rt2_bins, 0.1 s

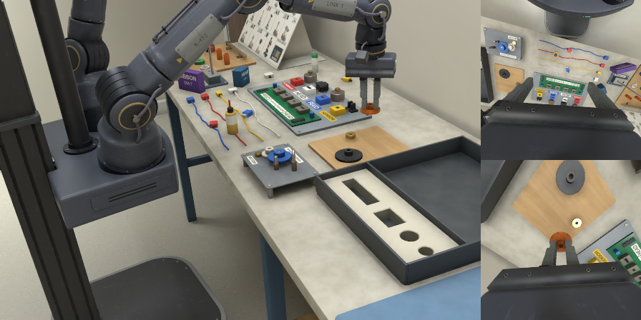R 616 -328 96, 1 0 -100, -67 74 0, 16. L 375 -48 347, 0 0 -100, 0 100 0, 110. Camera -180 -1271 616, 37 80 -47, 88 -46 -10

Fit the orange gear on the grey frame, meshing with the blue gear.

0 113 126 133 128 129 130 255 128 128 128 128 128 128 0
